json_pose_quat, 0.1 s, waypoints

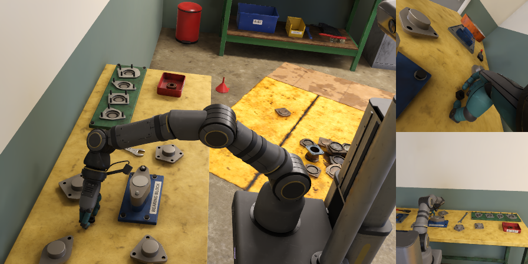R 575 101 -2, 1 3 -100, 19 98 4, 17, tips 14 18 91, 14 60 91, 6 36 62. Base. Camera 350 812 836, -3 -81 -58, -99 -4 11
{"arm": {"position": [0.575, 0.101, -0.002], "rotation": [0.003, 0.098, 0.995, 0.017], "gripper": 0.017, "thumb": [0.014, 0.018, 0.091], "index": [0.014, 0.060, 0.091], "middle": [0.006, 0.036, 0.062]}, "base": [0.000, 0.000, 0.000]}

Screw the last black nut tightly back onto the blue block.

{"arm": {"rotation": [0.003, 0.102, 0.995, 0.017], "gripper": 0.010, "thumb": [0.015, 0.023, 0.091], "index": [0.014, 0.055, 0.091], "middle": [0.006, 0.037, 0.062]}, "base": [0.000, 0.001, 0.000]}
